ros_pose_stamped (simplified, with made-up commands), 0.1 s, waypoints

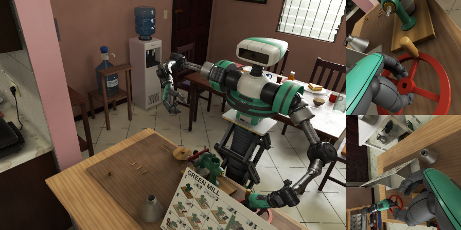R 500 -111 460, -13 97 -23, 80 -3 -60, 33, tips 15 23 125, 24 71 125, 6 71 125, -10 40 66, -21 39 59. L 454 327 73, -2 -3 -100, -20 98 -3, 30, tips 16 -23 124, 23 -68 125, 7 -67 126, -10 -43 56, -22 -42 51. Base. Camera 1264 553 1026, -62 -58 -52, -70 71 4
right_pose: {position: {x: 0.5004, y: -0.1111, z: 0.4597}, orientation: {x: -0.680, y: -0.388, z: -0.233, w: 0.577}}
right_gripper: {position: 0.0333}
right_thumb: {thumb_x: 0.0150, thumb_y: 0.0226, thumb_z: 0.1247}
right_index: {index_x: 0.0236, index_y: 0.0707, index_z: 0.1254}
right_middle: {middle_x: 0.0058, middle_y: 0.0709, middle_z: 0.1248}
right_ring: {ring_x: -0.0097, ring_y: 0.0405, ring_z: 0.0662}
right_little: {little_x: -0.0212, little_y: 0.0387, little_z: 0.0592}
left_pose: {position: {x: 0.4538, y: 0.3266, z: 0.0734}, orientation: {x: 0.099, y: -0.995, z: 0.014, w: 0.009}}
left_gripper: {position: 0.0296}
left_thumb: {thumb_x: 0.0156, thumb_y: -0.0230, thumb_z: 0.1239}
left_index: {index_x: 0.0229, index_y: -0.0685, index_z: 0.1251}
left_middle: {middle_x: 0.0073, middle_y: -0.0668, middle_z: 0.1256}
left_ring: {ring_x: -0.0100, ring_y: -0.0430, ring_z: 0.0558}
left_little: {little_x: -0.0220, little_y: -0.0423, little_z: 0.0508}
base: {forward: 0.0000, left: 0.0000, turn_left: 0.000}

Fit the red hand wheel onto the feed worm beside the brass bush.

right_pose: {position: {x: 0.5001, y: -0.1117, z: 0.4603}, orientation: {x: -0.681, y: -0.385, z: -0.234, w: 0.577}}
right_gripper: {position: 0.0329}
right_thumb: {thumb_x: 0.0151, thumb_y: 0.0225, thumb_z: 0.1247}
right_index: {index_x: 0.0236, index_y: 0.0701, index_z: 0.1254}
right_middle: {middle_x: 0.0058, middle_y: 0.0710, middle_z: 0.1247}
right_ring: {ring_x: -0.0098, ring_y: 0.0406, ring_z: 0.0654}
right_little: {little_x: -0.0209, little_y: 0.0388, little_z: 0.0594}
left_pose: {position: {x: 0.4532, y: 0.3173, z: 0.0818}, orientation: {x: 0.114, y: -0.991, z: 0.065, w: 0.040}}
left_gripper: {position: 0.0155}
left_thumb: {thumb_x: 0.0183, thumb_y: -0.0553, thumb_z: 0.1128}
left_index: {index_x: 0.0219, index_y: -0.0550, index_z: 0.1212}
left_middle: {middle_x: 0.0056, middle_y: -0.0483, middle_z: 0.1177}
left_ring: {ring_x: -0.0101, ring_y: -0.0433, ring_z: 0.0557}
left_little: {little_x: -0.0216, little_y: -0.0423, little_z: 0.0507}
base: {forward: 0.0001, left: 0.0003, turn_left: 0.000}
